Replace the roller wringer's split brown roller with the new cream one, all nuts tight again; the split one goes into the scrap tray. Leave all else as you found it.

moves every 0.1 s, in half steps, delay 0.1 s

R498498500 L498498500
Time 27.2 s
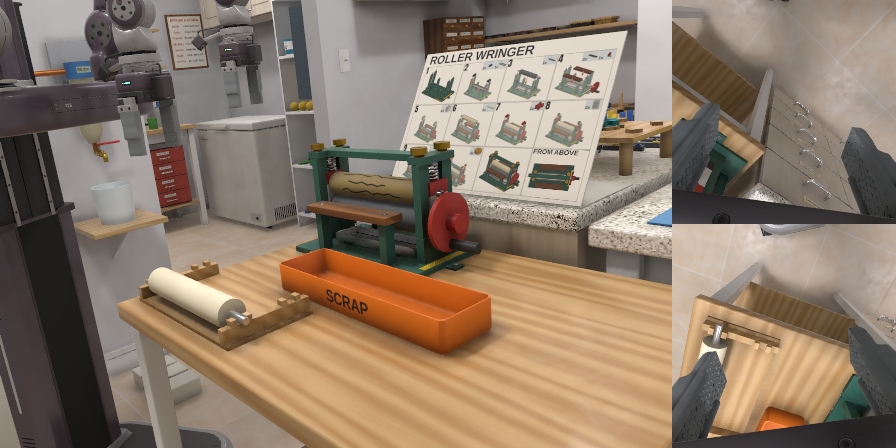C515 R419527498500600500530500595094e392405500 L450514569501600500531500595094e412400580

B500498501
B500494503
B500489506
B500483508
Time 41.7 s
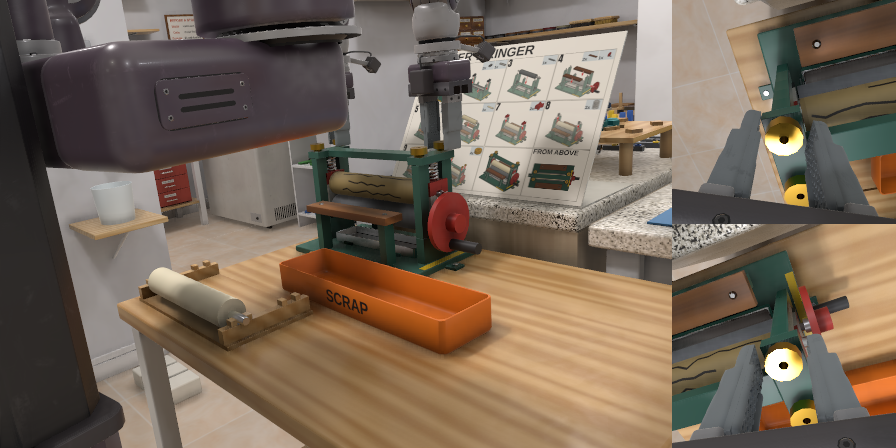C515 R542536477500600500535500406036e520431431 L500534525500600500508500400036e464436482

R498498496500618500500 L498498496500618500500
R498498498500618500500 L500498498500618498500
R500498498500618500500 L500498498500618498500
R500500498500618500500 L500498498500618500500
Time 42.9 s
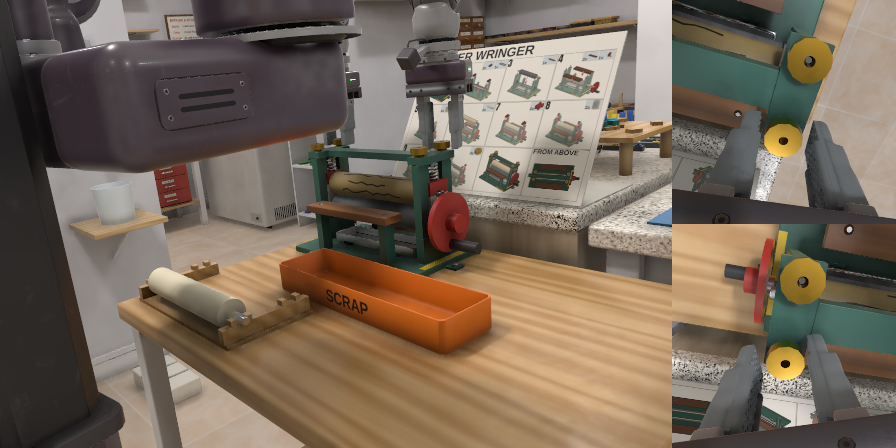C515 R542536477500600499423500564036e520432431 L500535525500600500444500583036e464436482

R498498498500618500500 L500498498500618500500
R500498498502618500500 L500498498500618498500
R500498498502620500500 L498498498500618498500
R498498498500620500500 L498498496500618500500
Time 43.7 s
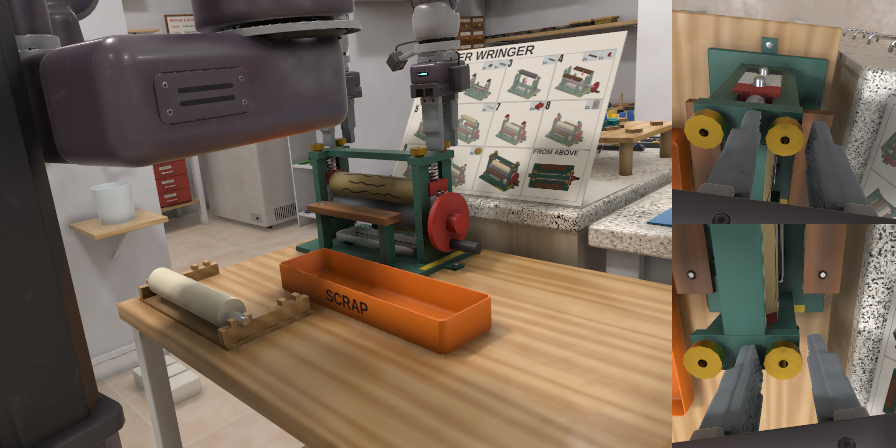C515 R542536477500600500583500555036e520432431 L500535525500600500595500531036e464436483

R500498498500586500500 L498496498500588498500
R500498498500552500500 L498498498500552500500
hold
hold
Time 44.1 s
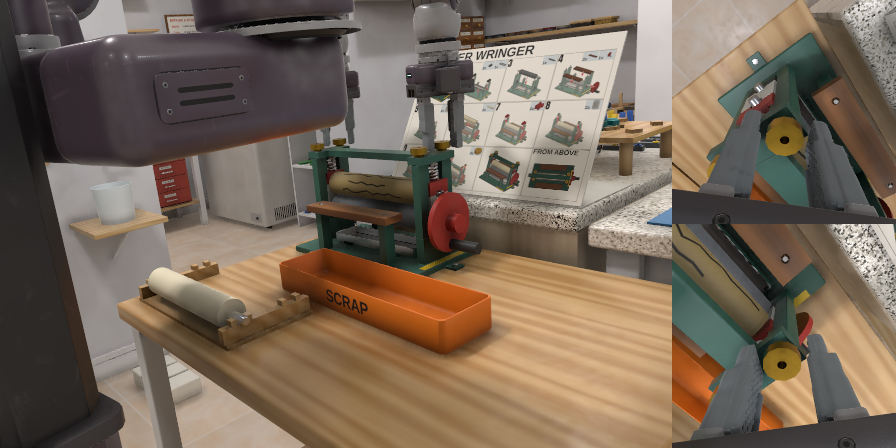C515 R542536477500600500599500517036e520432430 L500534525500600500599500489036e464436483

hold
R498498496502500500464 L500498496500500500464
hold
hold
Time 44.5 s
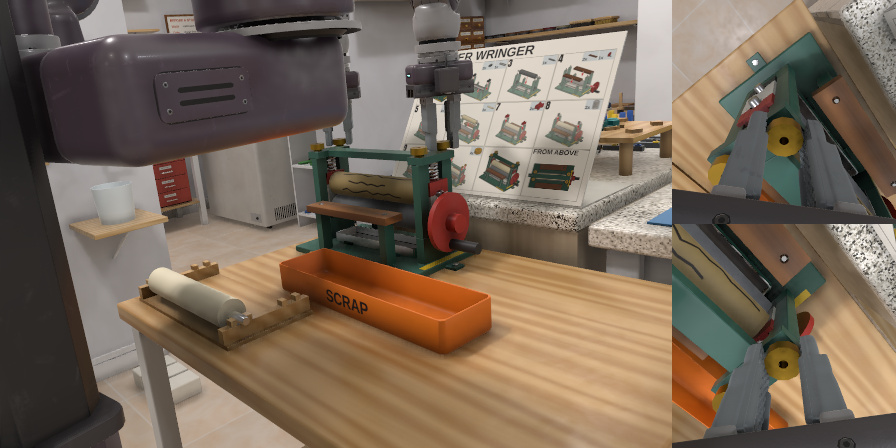C515 R542536477500600500599500517024e520431430 L500534525500600500599500489025e464436483

hold
R500496498500478500500 L498498498500478500500
R500496498500440500500 L498498498502440500500
R500496498500408500500 L498498498502408500500
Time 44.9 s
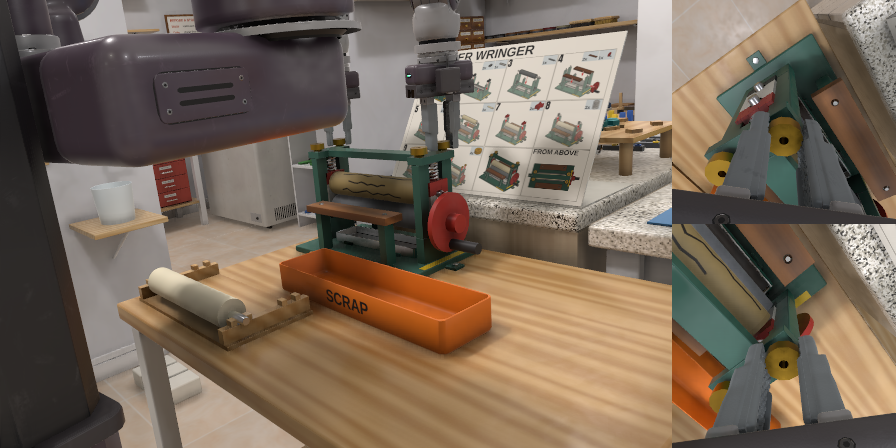C515 R542536477499600500593500536024e520432430 L500534525500600500600500510024e464436483

R500496498500390498500 L498498498500392502500
R500496498500384498500 L498498498500384502500
R500496498500382500500 L498498498500382502500
R500496498502382500500 L498498498500382502500
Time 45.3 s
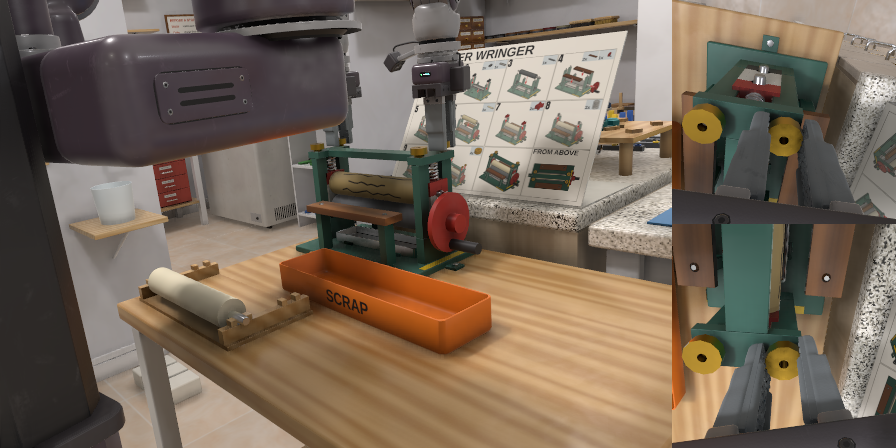C515 R542536477500600500536501593024e519432430 L500534525500600500560500580024e464435483

R500496498502382500500 L498498498500382502500
R500496498502382500500 L498498496500380502500
R500496496502382500500 L498498496500380502500
R500496496502382500500 L498498496500382502500
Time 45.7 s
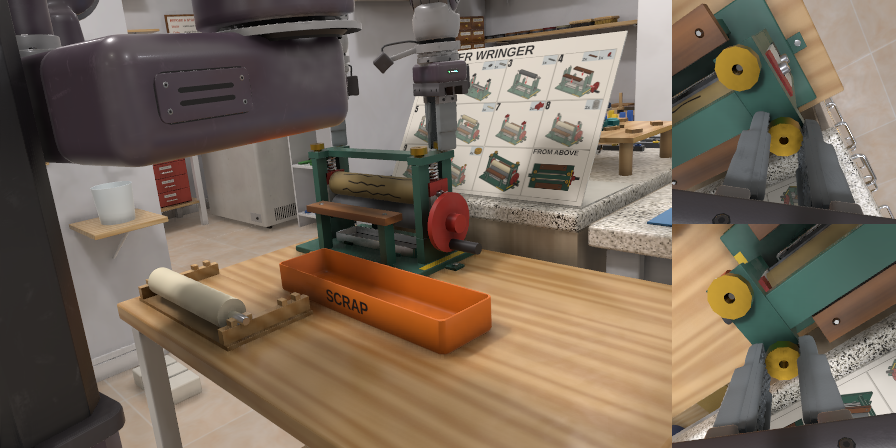C515 R542536477500600500451500587024e519432430 L500534525501600500476500597024e464435483

R500496496500380500500 L498498496500382502500
R500496496500382500500 L498498496500382502500
R500496496502382500500 L498498496500382502500
R500496496502380500500 L498498496500382502500
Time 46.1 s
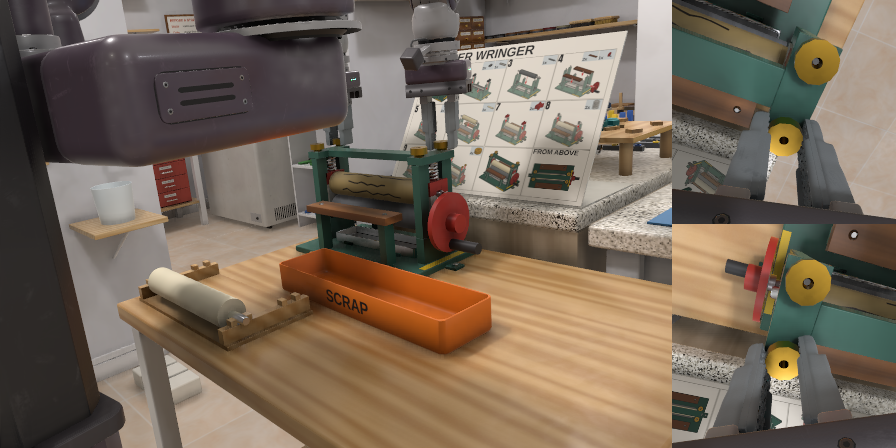C515 R542536478500600500400500508024e519432430 L500534525501600500406501535024e464435483

R502496496500382500500 L498498496500382502500
R502496496500382500500 L498498496500380502500
R502496496500382500500 L498498496500380502500
R502496496502382500500 L498498496500382502500
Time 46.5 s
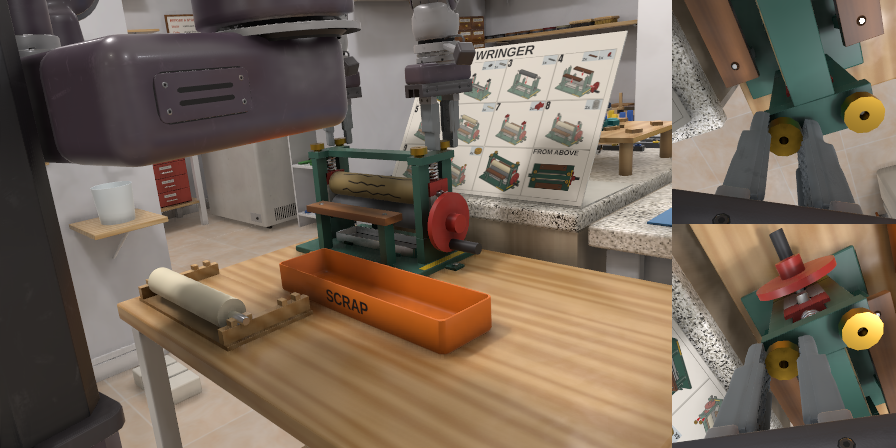C515 R542536478500600500431500428024e519432430 L500534525501600500414501449024e464435482

R502496496502382500500 L498498496498382502500
R502496496502382498500 L498498496498382502500
R502496498502382498500 L498498496500382502500
R502496498502380498500 L498498496500382502500
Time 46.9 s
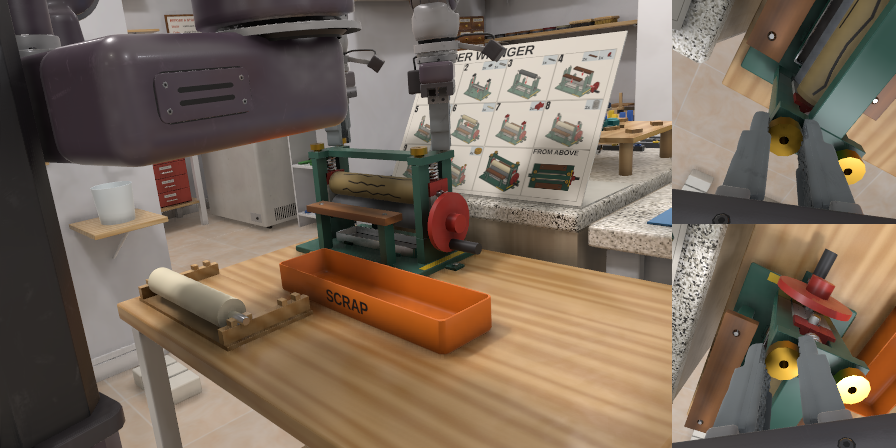C515 R542536477500600500500500400024e519432430 L500534525501600500473501404024e464435482

R502496498502382500500 L500498496500382502500
R502496498502390500500 L500498496500388502500
R502496498502402500500 L500498496500402502500
R502496498502430500512 L500498496500430502512
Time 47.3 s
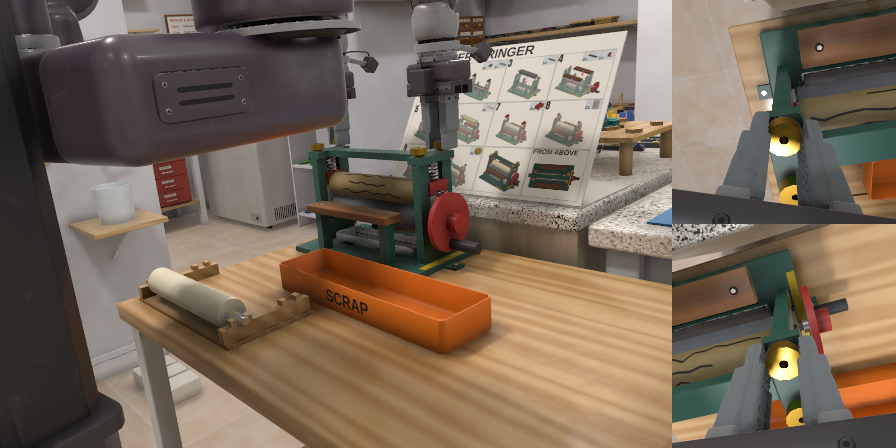C515 R542536477500600499577500436024e519432430 L500534525500600500556500417024e464435482

R502498498502466500500 L498498498500466502500
hold
L500496498
R498498498500522500500 L500496498500522500500
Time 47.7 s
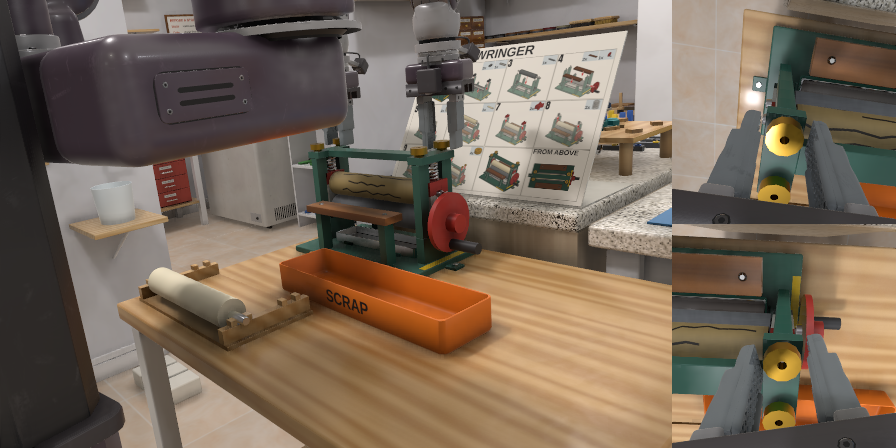C515 R542536477500600500582500443036e519432430 L500534525500600500563500423036e464436482

R498498498500560500500 L500498498500560500500
R500498498500592500500 L500498498500592498500
R500498498500610500500 L500498496498610498500
R500498498500616500500 L498498498500616500500
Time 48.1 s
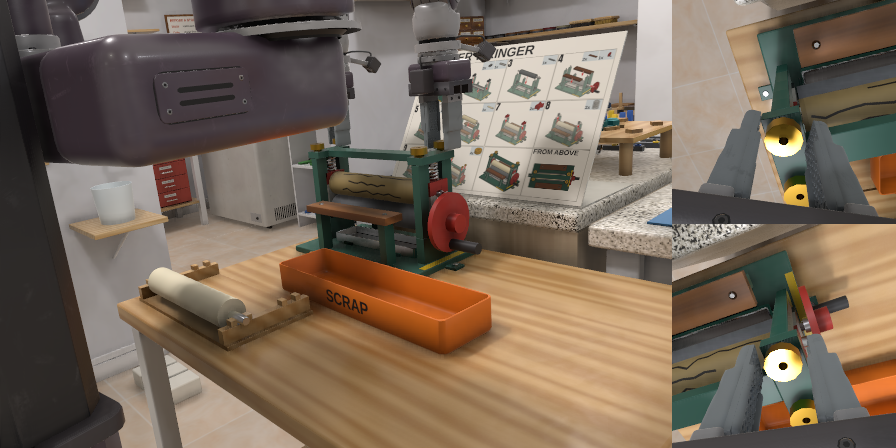C515 R542536477500600500535500406036e519432430 L500534525500600500508500400036e464436482

R498498498500618500500 L498498498500618500500
R498498498500618500500 L500498498500618500500
R500498498500618500500 L500498498500618498500
R500498496500618500500 L498498496498618498500
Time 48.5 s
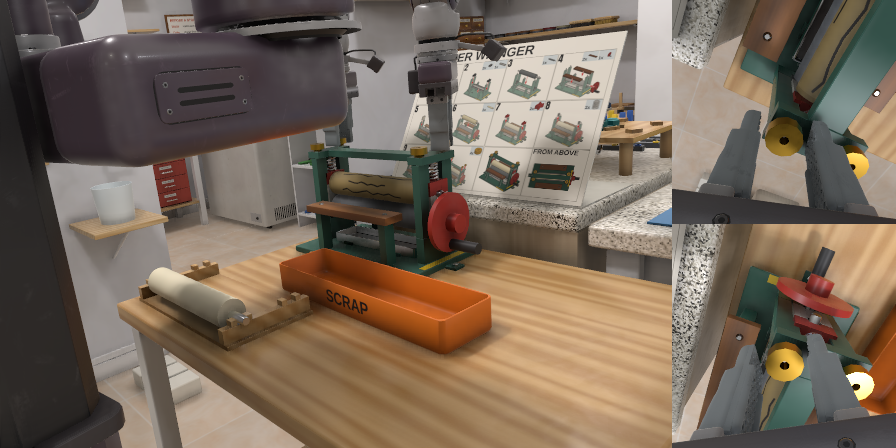C515 R542536477500600500441500419036e519432430 L500534525500600500422500438036e464436482

R500498496500618500500 L498496496498618500500
R498498498500618500500 L500498498500618500500
R498498498500618502500 L500498498500618500500
R500498498500618502500 L498498498500618500500
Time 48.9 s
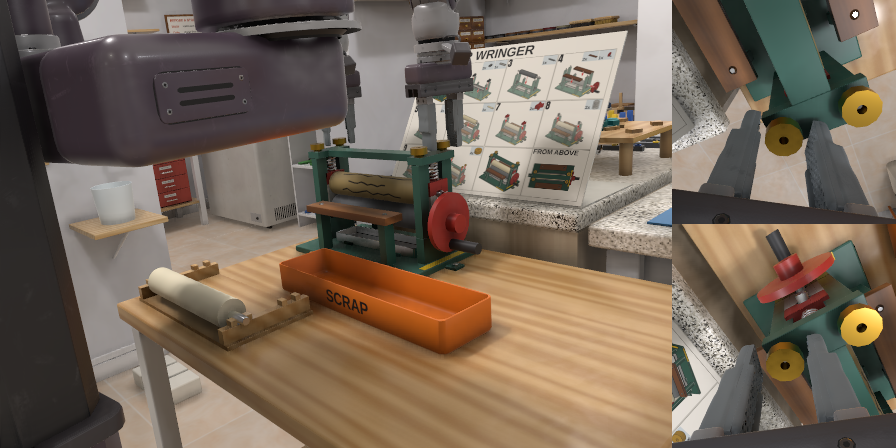C515 R542536477500600500402500482036e519432430 L500534525500600500400500510036e464436482

R500498498498618500500 L498498498500618498500
R500498498498618500500 L500498496500618498500
R498498498500618500500 L500498496500618500500
R500498496500618500500 L500498498500620500500
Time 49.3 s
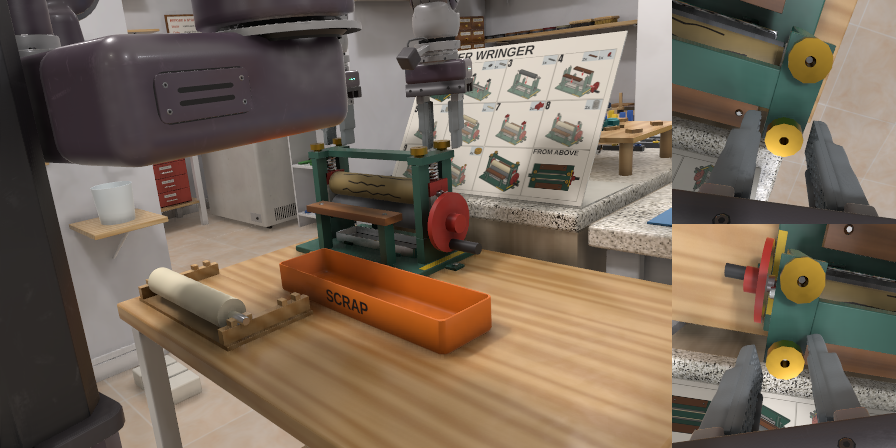C515 R542536477500600499423500564036e519432430 L500534525500600500444500583036e464436482

R500498496500618500500 L498498498500620500500
R500498498500620500500 L498498498500618500500
R498498498500618500500 L498498498500618500500
R498498498502618500500 L500498498500618500500
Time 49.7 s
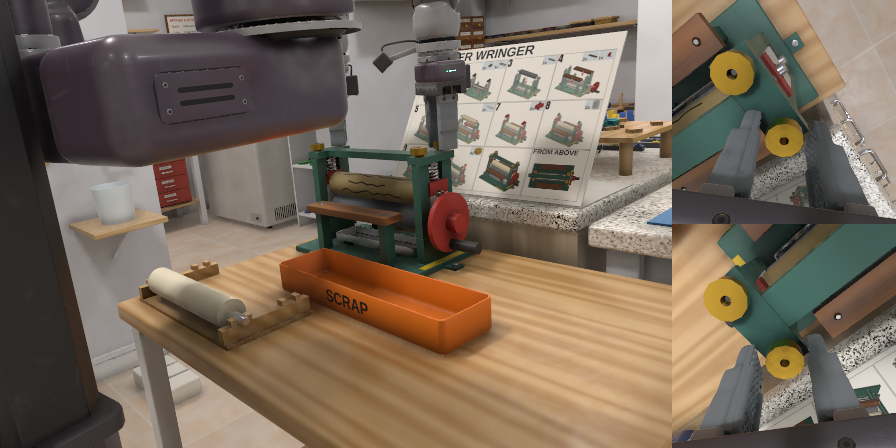C515 R542536477500600499500501600036e519432430 L500534525500600500528500596036e464436482

R498498498502618500500 L500498498500618498500
R500498498500618500500 L500498496500618498500
R500498498500618500500 L498498496500618500500
R500498498500610500500 L500498498500610500500
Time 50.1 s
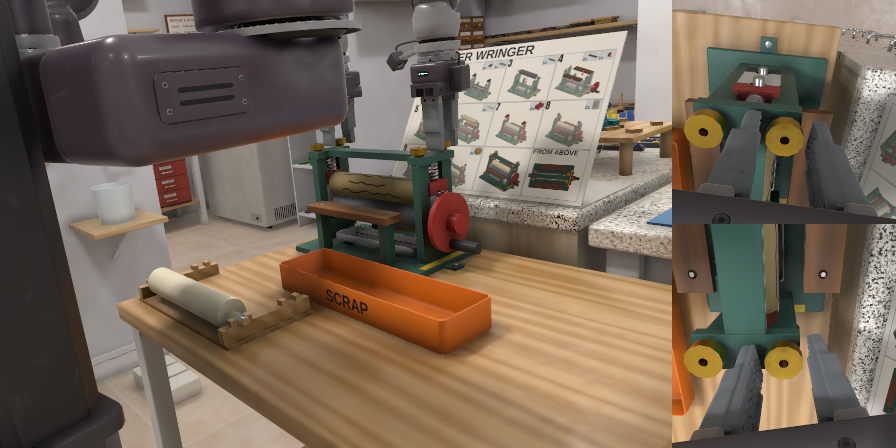C515 R542536477500600500577500564036e519432430 L500534525500600500592500540036e464436482

R500498498500598500500 L500498498500598498500
R500498498500570500500 L500498498500570498500
R498498498500534500500 L498496498500532500500
hold
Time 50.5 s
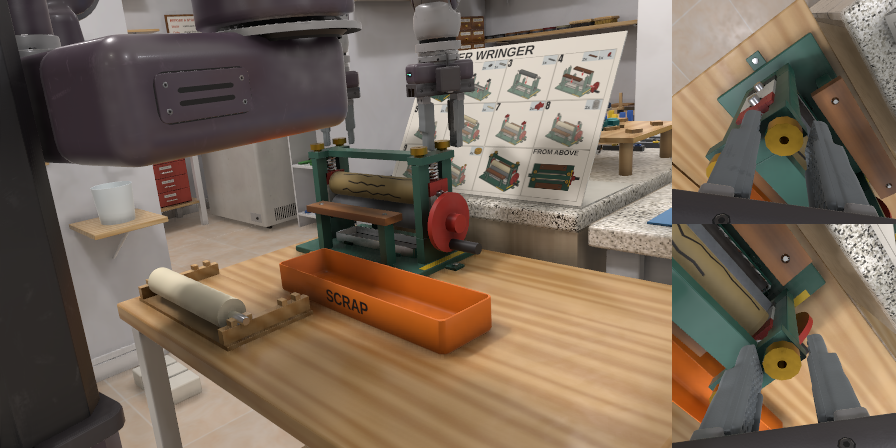C515 R542536477500600500599500517036e519432430 L500534525500600500599500490036e464436482

L500498498
hold
R500498498500498500464 L500498498500500500464
hold
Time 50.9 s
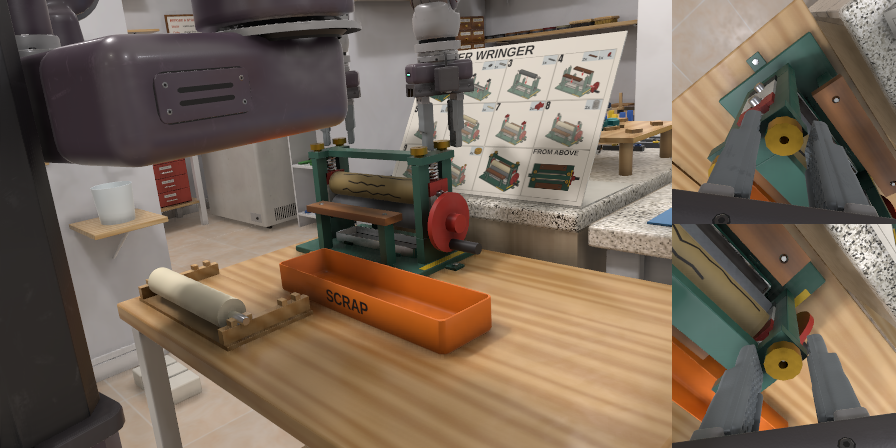C515 R542536477500600500599500517031e519432430 L500534525500600499599500490025e464436482

hold
hold
R502498498502480500500 L498498498502478500500
R502498498502440500500 L498498498502440500500
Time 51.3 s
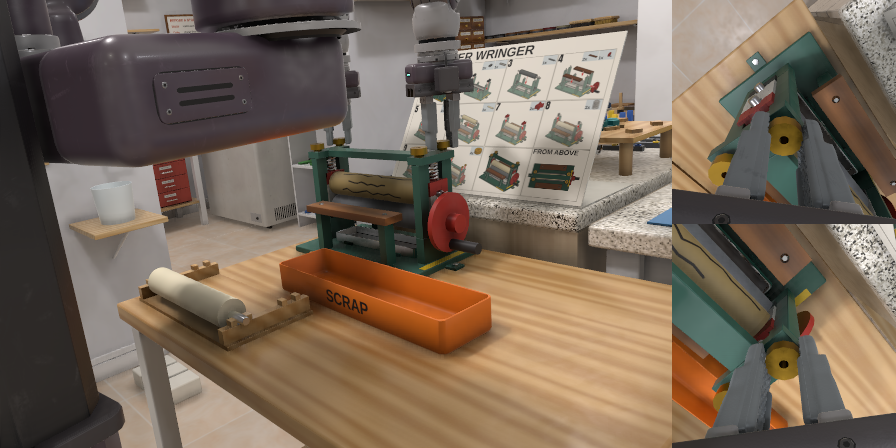C515 R542536477499600500597501522024e519432430 L500534525500600500600500496024e464436482

R502498498502408498500 L498498498502408500500
R500498498502390498500 L498498498500390502500
R500498498502382500500 L498498498500384502500
R500498498500380500500 L498498498500382502500
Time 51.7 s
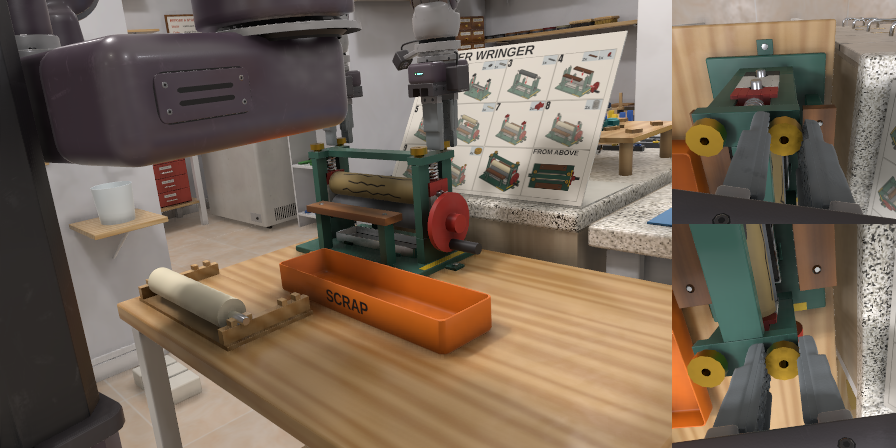C515 R542536477499600500555500583024e519432430 L500534525500600500576500565024e464436482

R500498498502382500500 L498498498500382502500
R500498498502382500500 L498498498500382502500
R500498498502382500500 L498498498500382502500
R500498498502382500500 L498498496500382502500
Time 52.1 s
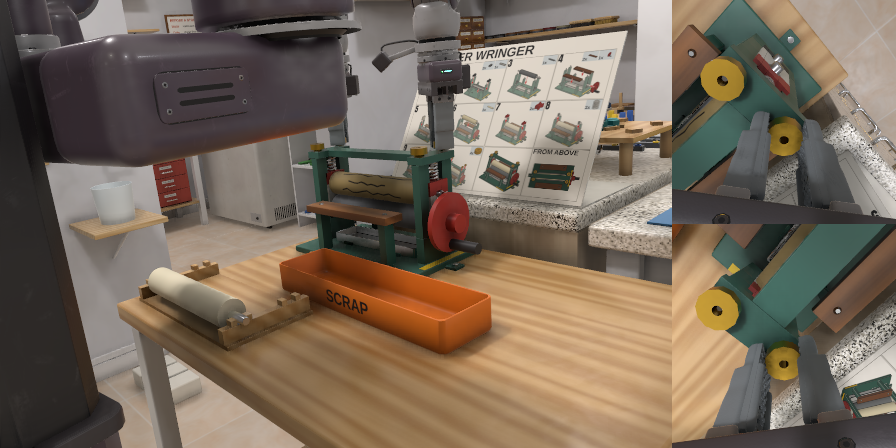C515 R542536477499600499471500596024e519432430 L500534525501600500498500600024e464436482

R500498496502382500500 L498498496500382502500
R500498496502382500500 L498498496498380502500
R500498496502382500500 L498498496498382502500
R500498496502382500500 L498498496500382502500
